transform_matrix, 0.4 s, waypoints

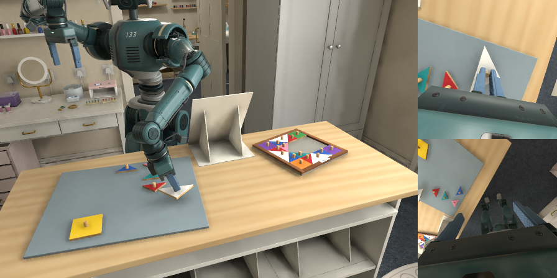R 416 18 405, 0 0 -100, 0 -100 0, 110. L 475 509 68, -23 23 -95, 69 72 0, 11. Base. Camera 1074 1006 613, -76 -47 -45, -51 86 -4
right matrix: 1.000 0.000 0.000 0.416 0.000 -1.000 0.000 0.018 0.000 0.000 -1.000 0.405; gripper: 0.110
left matrix: -0.680 0.695 -0.234 0.475 0.657 0.719 0.226 0.509 0.325 -0.001 -0.946 0.068; gripper: 0.011
base: 0.000 0.000 0.000

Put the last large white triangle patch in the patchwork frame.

right matrix: 1.000 0.000 0.000 0.416 0.000 -1.000 0.000 0.018 0.000 0.000 -1.000 0.404
left matrix: -0.538 0.821 -0.190 0.382 0.774 0.571 0.275 0.633 0.334 0.001 -0.942 0.075; gripper: 0.000
